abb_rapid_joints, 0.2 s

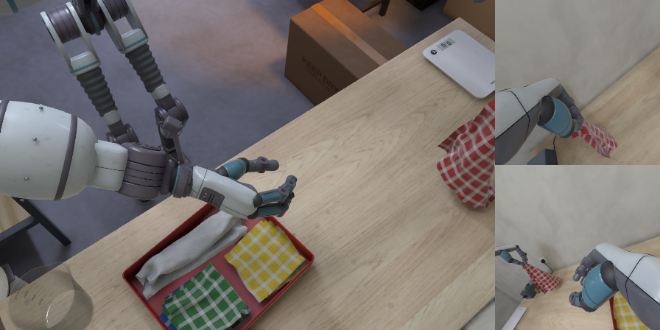R joints 141 39 -131 107 141 12 39, 787 37 1086, -1 91 -40, 100 0 -1, 26, tips 21 35 153, 30 81 155, 6 81 155. L joints 133 51 -96 65 92 -61 6, 941 450 1163, 1 0 -100, -99 15 -1, 0, tips 19 -52 153, 28 -62 154, 6 -66 154. Torso joints 430. Base. Camera 1067 -233 1790, -41 29 -87, 58 81 0
T_ROB_R: MoveAbsJ [141.3,38.9,-130.6,107.3,140.9,12.2,39.4], vmax, fine, tool0;
T_ROB_R: g_MoveTo 26.1;
T_ROB_R: Set_thumb [20.9,34.5,153.4];
T_ROB_R: Set_index [29.8,81.1,154.5];
T_ROB_R: Set_middle [5.6,81.1,154.9];
T_ROB_L: MoveAbsJ [132.7,50.5,-96.1,64.6,92.0,-61.4,6.2], vmax, fine, tool0;
T_ROB_L: g_MoveTo 0.0;
T_ROB_L: Set_thumb [19.3,-51.7,152.5];
T_ROB_L: Set_index [28.3,-62.4,154.0];
T_ROB_L: Set_middle [5.9,-65.6,154.2];
Set_torso [429.8];
Set_base [0.0,0.0,0.0];

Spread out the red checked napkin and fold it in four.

T_ROB_R: MoveAbsJ [141.4,38.9,-130.7,107.3,141.0,12.3,39.3], vmax, fine, tool0;
T_ROB_R: g_MoveTo 25.7;
T_ROB_R: Set_thumb [21.0,34.5,153.4];
T_ROB_L: MoveAbsJ [135.9,50.4,-97.2,67.2,92.9,-63.9,8.2], vmax, fine, tool0;
T_ROB_L: Set_thumb [25.4,-83.8,137.9];
T_ROB_L: Set_index [28.9,-42.2,144.1];
T_ROB_L: Set_middle [6.8,-54.4,148.4];
